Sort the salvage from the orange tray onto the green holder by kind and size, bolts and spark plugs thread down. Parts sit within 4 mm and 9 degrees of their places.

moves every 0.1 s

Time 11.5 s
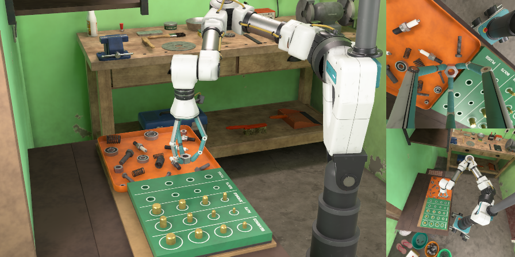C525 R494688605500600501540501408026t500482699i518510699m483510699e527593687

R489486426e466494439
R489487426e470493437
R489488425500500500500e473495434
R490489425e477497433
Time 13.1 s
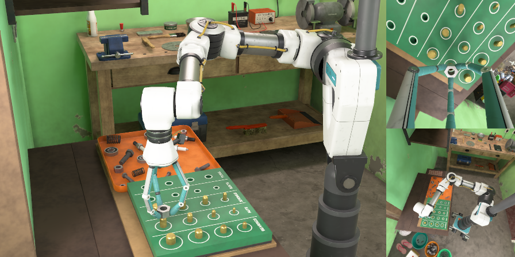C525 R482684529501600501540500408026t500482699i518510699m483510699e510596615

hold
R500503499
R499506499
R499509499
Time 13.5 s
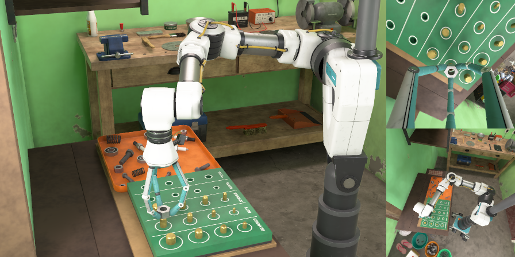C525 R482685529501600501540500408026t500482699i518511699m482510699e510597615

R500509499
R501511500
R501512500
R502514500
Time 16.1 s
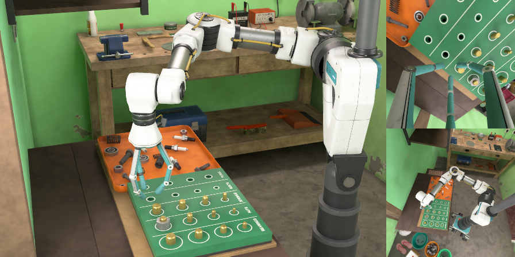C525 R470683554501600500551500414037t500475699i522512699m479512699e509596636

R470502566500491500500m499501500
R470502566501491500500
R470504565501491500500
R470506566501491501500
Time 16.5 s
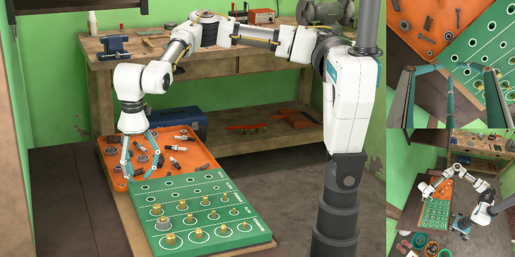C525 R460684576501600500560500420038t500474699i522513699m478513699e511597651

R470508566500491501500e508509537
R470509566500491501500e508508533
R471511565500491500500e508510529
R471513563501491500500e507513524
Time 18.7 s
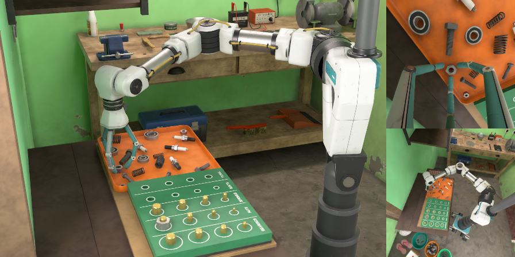C525 R441700615500600500572500430038t500474699i522513699m478513699e514608668

hold
hold
Rt500502500i497499500m502499500
Rt500507500i493496500m507496500
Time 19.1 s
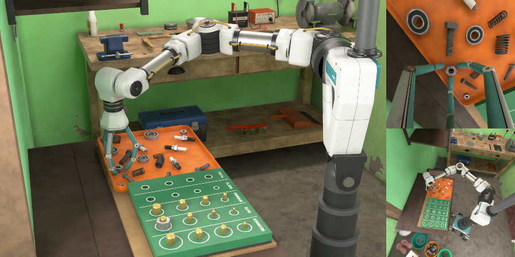C525 R441701614500600500572500430036t500476699i521512699m479512699e514608667

Rt500511500i490494500m510494500
Rt500511500i490495500m509494500
Rt500501499i496498498m503498498
Rt500505497i489494495m510494495
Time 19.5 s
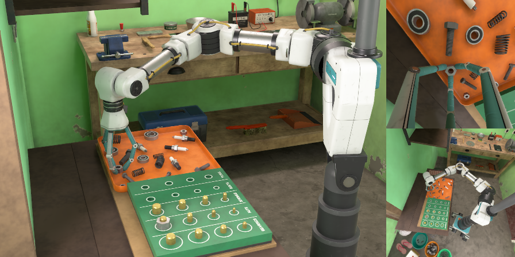C525 R441701614500600500572500430024t500482699i516509699m484509699e514608667

Rt500511495i484490492m517491492
Ri484491494m516492494
Ri485491495
hold
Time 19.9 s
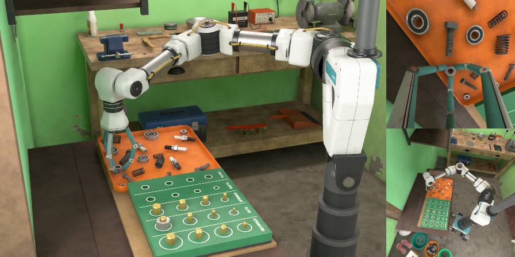C525 R441701614500600500572500430022t500483698i515509699m485508698e514608667

hold
R502491499
R502485498e501491500
R506478492
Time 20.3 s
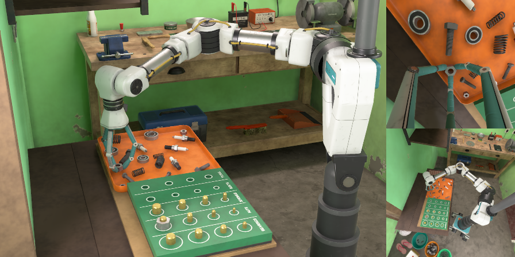C525 R441698614500600500572500430022t500483698i515509699m485509698e515607668

R512476484
R522474471
R530473459
R536474451e498485491
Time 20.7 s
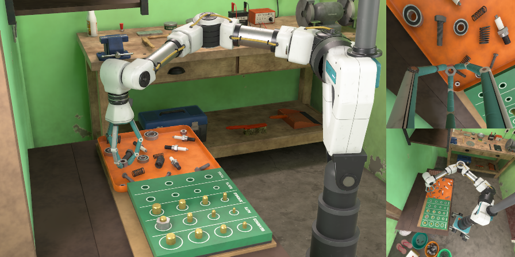C525 R448691605500600500572500430022t500483698i515509699m485509698e515603667

R539477446e497484487
R540481444e496487484
R542485443
R542486443
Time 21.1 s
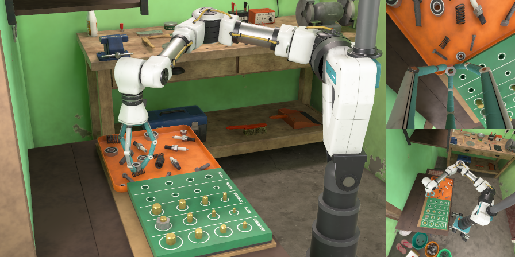C525 R460685588500600500572501430022t500483698i515509699m485509698e514598663

R542488443e493491473
R542490443e494490471
R542492442
R542494442
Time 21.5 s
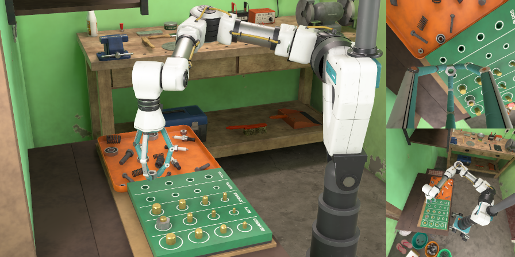C525 R473682570500600500572501430022t500483698i515509699m485509698e512594653

R543496442
R542498443e495496460
R543500443
R542503443
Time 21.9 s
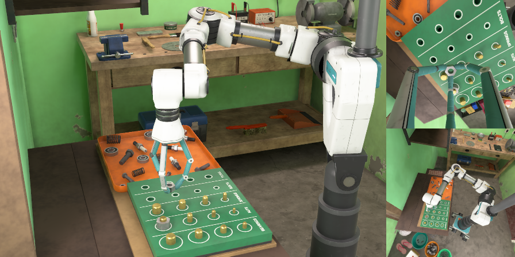C525 R487682552500600501572501430022t500483698i515509699m485509698e510593641

R541506444
R536509451
R530511460
R519508474
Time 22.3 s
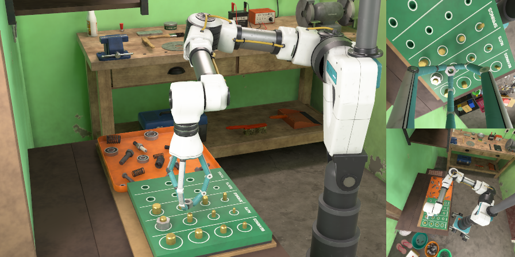C525 R498685536500600500572500430022t500483698i515509699m485509698e509595627

R510505486
hold
R502500499
hold
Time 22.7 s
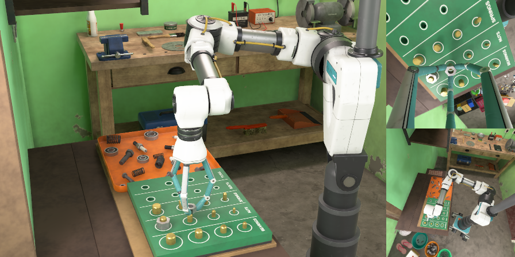C525 R499686534500600500572500430022t500483698i515509699m485509698e509596624

Ri484490494m516493495
R501500499
R500503499
R500506499e500500498
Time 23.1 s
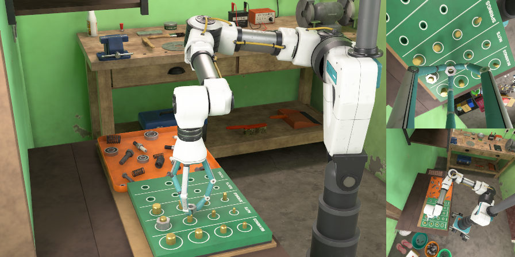C525 R499686534500600500572500430022t500483698i516508699m485509699e509596624

R500508499e500501498
R501509499e500502497
R501510499
R501511499
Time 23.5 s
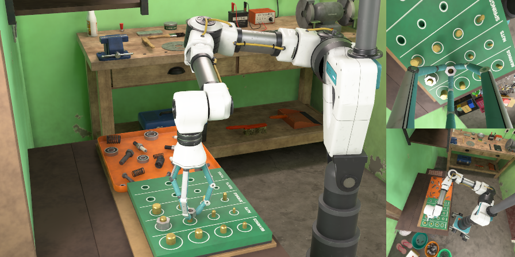C525 R499690534500600500572500430022t500483698i515508699m485509699e509596624

R501512499
R501510499t500505498i492495497m508496497
R501507499t500501500i500500501m501500500
Rt500499500i501500500m499501500
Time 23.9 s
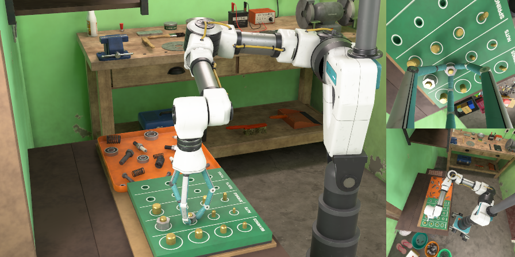C525 R499693534500600500572500430024t500482698i517509700m484510699e509598623

Rt500498500i501501500m499501500
Rt500498500i501501500m498501500
Rt500498500i502501500m498501500
Ri503501500m498501500
hold
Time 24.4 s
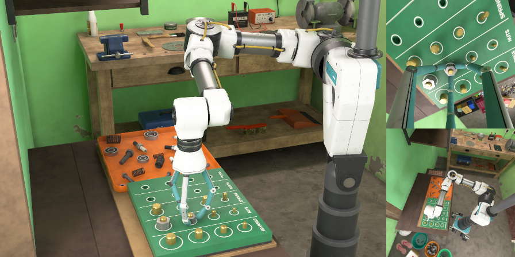C525 R499693534500600500572500430030t500479698i519510699m482511699e509599623

Ri501501500
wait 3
R501489499
R501481501
R497477509500502500500t500498500i501501500m498501500
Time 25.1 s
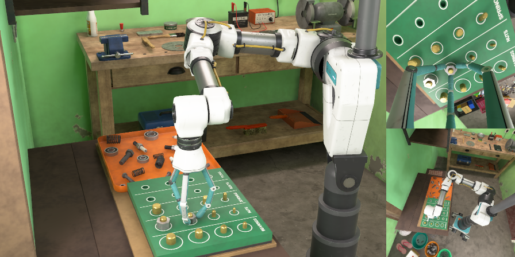C525 R499691534500600500572500430031t500479698i520511699m481511699e509598624

R493480520500503500500t500498501
R485484537501505500500t500497501i501501500
R479487552501507500500t500496501i503502500m497501500e502490549
R476490562500508500500t500491500i507504500m493504500e504491557
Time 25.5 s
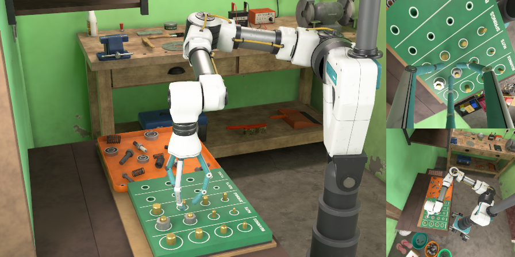C525 R495685544500600500568500427036t500475699i521512699m479513699e509594633

R474493566500508500500
R474497567500508500500
R474498567500507500500t500499500
R474499567501507500500e513500554
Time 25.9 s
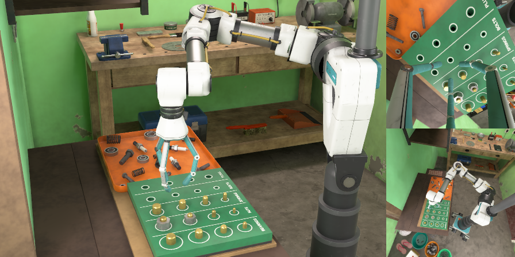C525 R486684566500600500562500421051t500468699i527516699m473516699e512593652

R474501567501507500500e515501552
R474502567501508500500e516502548
R474504566501508500500e518505548
R474506566500508500500e518506544
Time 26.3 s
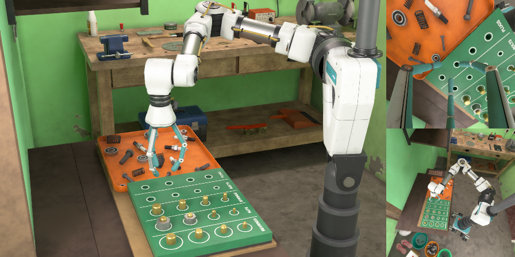C525 R477685587500600500555500416051t500468699i527516699m472516699e517594669

R474506567500508500500
R474508567500508500500
R474509566501508500500
R474512566501507500500
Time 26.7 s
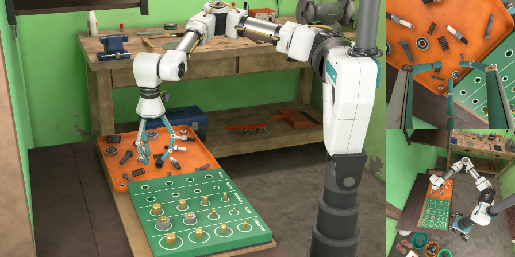C525 R469687609500600499547499412051t500468699i527516699m472516699e523596682

R474513564501507501500e516511527
R478515557501507501500e513509521
R483514546501506501500
R489510528
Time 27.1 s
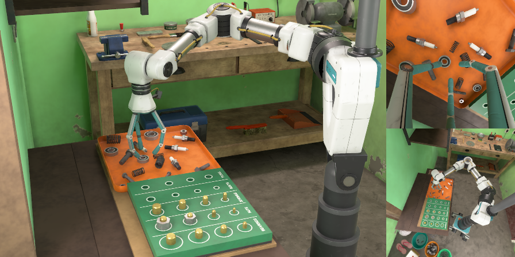C525 R461692628500600500541500409051t500468699i527516699m472516699e527599689

R495505514
R499501504500501500500
hold
R501499499
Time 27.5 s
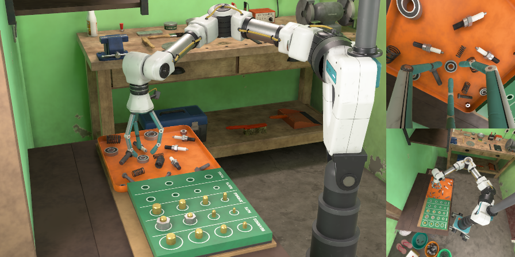C525 R459694632500600500539500408051t500468699i527516699m472516699e528600690

hold
R501502498
R501506499
R501511499
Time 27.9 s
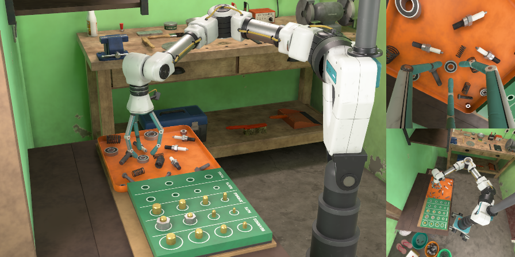C525 R459695632500600500539500408051t500468699i527516699m472516699e528601690

R501514499
R501514499
R501512499
R501508499
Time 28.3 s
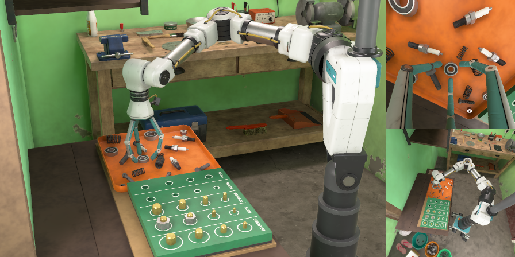C525 R459700632500600500539500408051t500468699i527516699m472516699e527603690

hold
R501501499
hold
Rt500505500i495497500m504497500
Rt500511500i490494500m509494500
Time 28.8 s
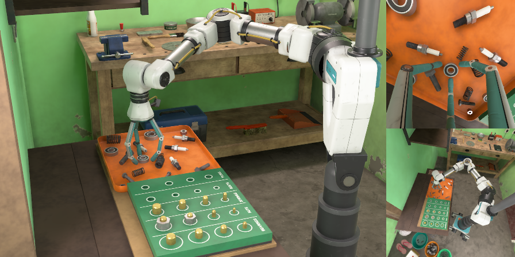C525 R459701632500600500539500408049t500469699i527515699m473516699e527604690

Rt500512500i490494500m510494500
Rt500502500i497499500m502499500
Rt500504498i492495497m508496497
Rt500509496i485491494m514492494
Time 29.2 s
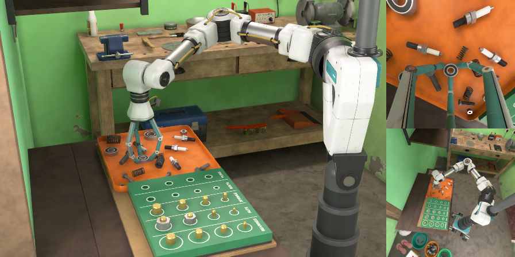C525 R459701632500600500539500408036t500476699i521512700m478512699e527604690

Rt500512496i483490494m517491494
Ri484492495m516492495
hold
hold
R501492499
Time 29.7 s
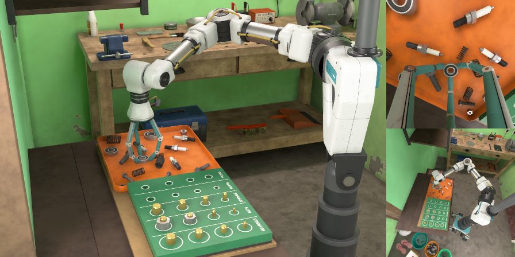C525 R459701632500600500539500408034t500477698i520512699m479512699e527604690

R502485497
R506479491
R511477481e499488497
R519476466e495486491
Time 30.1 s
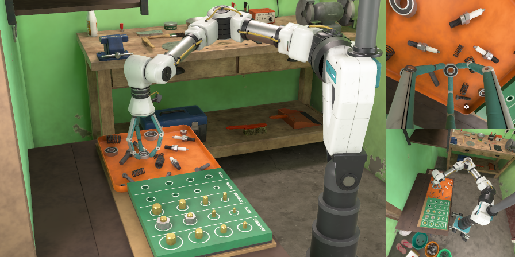C525 R461695629500600500539500408034t500477698i520512699m479512699e528602690

R526476453e492484487
R532477444
R534479440
R535483438
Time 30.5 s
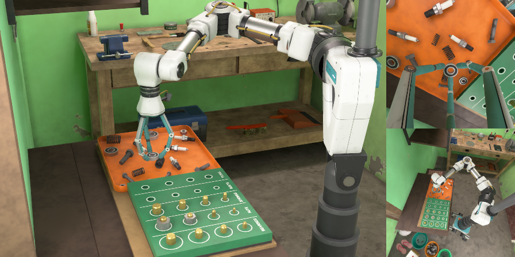C525 R470688612500600500539500408034t500477698i520512699m479512699e525597685

R535485437e485490472
R536487437e484490468
R536489436e484491466
R536491436e484493464
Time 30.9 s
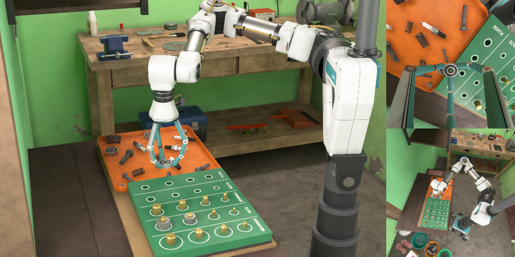C525 R481685592500600500539500408034t500477698i520512699m479512699e520593675

R536492436e484493460
R536493437e485494458
R536494437e486494455
R536495436
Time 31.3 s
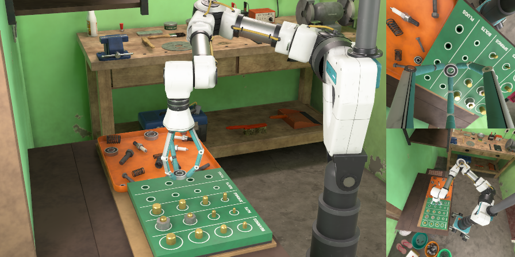C525 R493683572500600500539500408034t500477698i520512699m479512699e514591661

R535495436
R536497436500500499500
R536499436e492501444
R536501436e495500443
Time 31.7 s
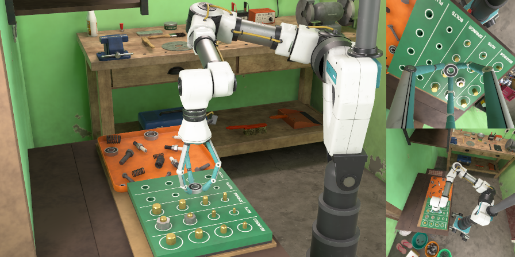C525 R504682552501600501539500408034t500477698i520512699m479512699e511590643

R536502437
R536504437i484490495
R535506438
R531509445
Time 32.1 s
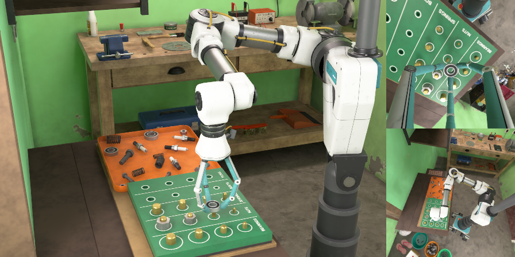C525 R515684532501600501539500408034t500477698i521512699m479512699e510591623

R526511455
R517508472
R509504486
R503501495
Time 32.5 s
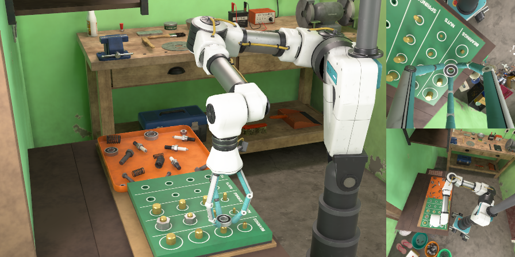C525 R520687523501600501538500408034t500477698i521511699m479512699e512594612

hold
hold
hold
R501501500
R501503500e500500501
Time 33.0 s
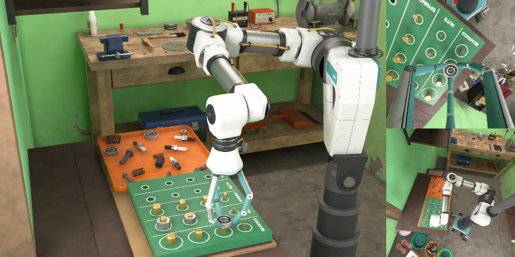C525 R520687522501600500539500408034t500477698i521511699m479512699e512594612

R501506500e500501499
R501507499
R501509499t500510498i483492494
R501509499
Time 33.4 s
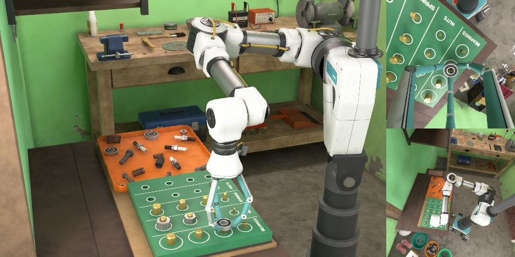C525 R520690522501600500539500408034t500477698i520512699m479512699e512595611

R501510500
R501510500t500508498i488493496m512494496
Rt500503499i496497499m504498499
Rt500499500i501500500m500501500
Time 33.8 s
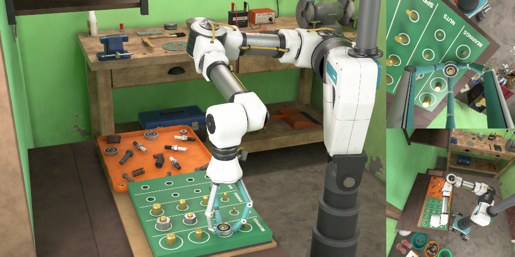C525 R520693522501600500539500408036t500476699i521512699m478512699e511597611

R501500499t500499500i501501500m499501500
Rt500498500i501501500m499501500
Rt500498500i502501500m498501500
Rt500496500i503502500m497502500
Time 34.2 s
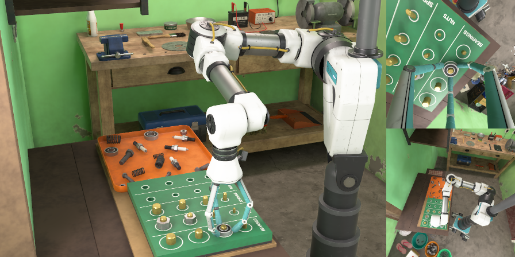C525 R520693522501600500539500408041t500473699i523514699m476514699e511597611

Ri504502500
Rt500497500
Rm499501500
hold
Ri501500500
hold
Rt500499500
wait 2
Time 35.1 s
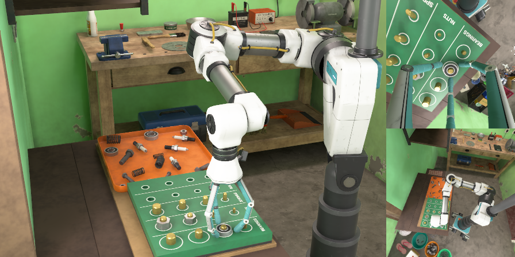C525 R520693522501600500539500408049t500469699i527515699m473515699e511597611

R501490499
R500481501
R495478508500499500500
R488482519500498500500
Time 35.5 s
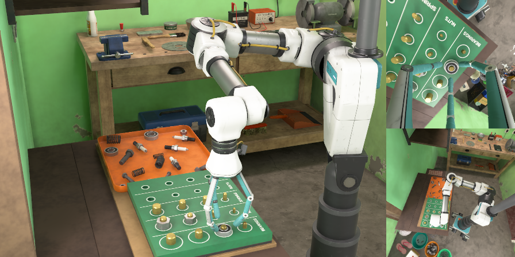C525 R519688524501600500539500408049t500469699i527515699m473515699e511595612

R477486534500496500500e496490535
R468488546500495500500t500496500i503502500m496502500
R462490554500494500500
R460492558500494500500
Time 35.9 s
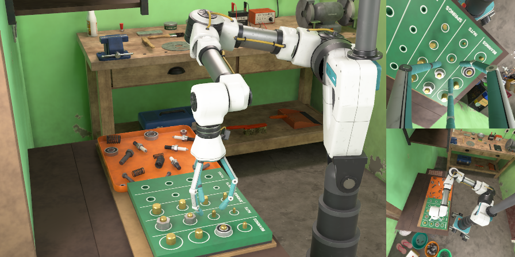C525 R509684538501600500544499410056t500465699i529517699m470517699e510592625

R459495559500494500500
R459497559501494500500e503499556
R459498559501495501500
R459499558501495501500
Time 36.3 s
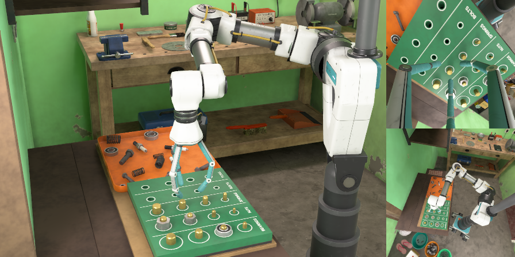C525 R495683557501600499550499413057t500465699i530517699m470517699e510592644

R460500558501495501500
R459501558500494500500
R458501558500494500500e510506542
R459501558500494500500e511505539
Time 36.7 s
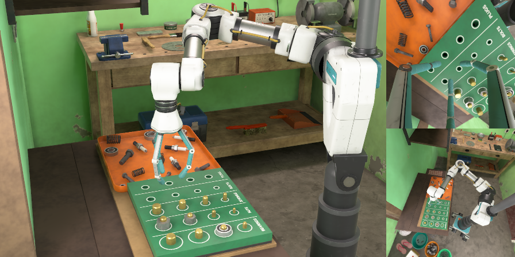C525 R482684576501600499555499417057t500465699i530517699m470517699e513594659

R459501558501495501500e511503534
R459502558501495501500
R459503558501495501500
R459504558501494501500
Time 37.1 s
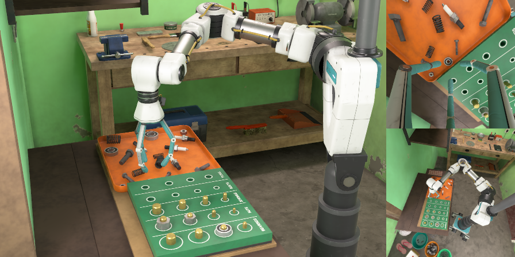C525 R468685595501600500560499420057t500465699i530517699m470517699e517595670

R459504558501494500500
R459504558500494500500e508508519
R459505558500495501500e506509515
R459506558500495501500e505508512
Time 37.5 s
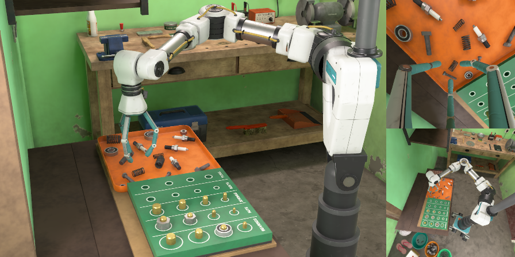C525 R455687614501600499565499424057t500465699i530517699m470517699e519598677

R459507558501495501500e503511508
R460508558501494501500e501511504
R460509557501494501500
R461510556501494501500
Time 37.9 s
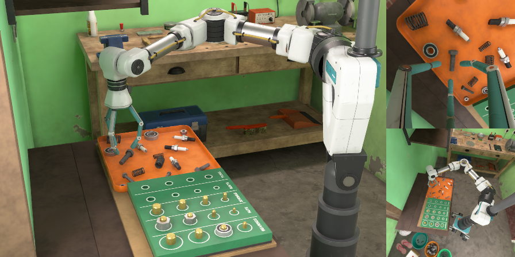C525 R441690632500600500570499428057t500465699i530517699m470517699e520601679

R466512549500495501500
R472512541501496501500
R482508526
R492503513501498501500
